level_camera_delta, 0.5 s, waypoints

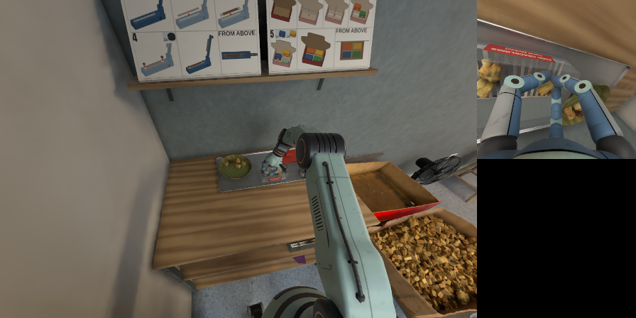R 156 700 597, -33 94 -13, -94 -33 4, 8, tips 0 -18 146, 1 0 144, -14 8 145. Base. Camera 747, 0 70 72, 100 0 0

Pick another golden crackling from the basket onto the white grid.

R500496500500500500505t500497500i503502500m497502500 B500500500
